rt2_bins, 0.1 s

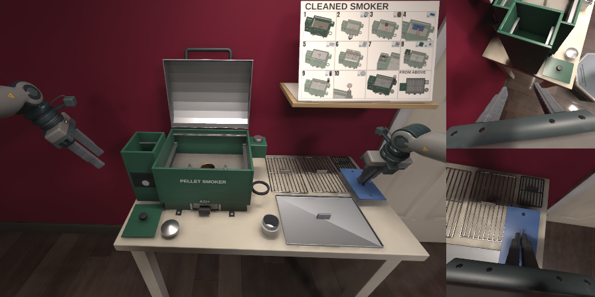R 534 -727 57, 32 -12 -94, -34 -94 0, 5. L 812 204 180, 7 -42 -91, -99 -17 0, 70. Base. Head -18 34. Camera 140 -30 607, 79 -25 -56, -31 -95 0

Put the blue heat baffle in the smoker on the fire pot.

0 126 146 135 128 128 128 254 128 128 128 128 128 128 115 128 128 128 128 128
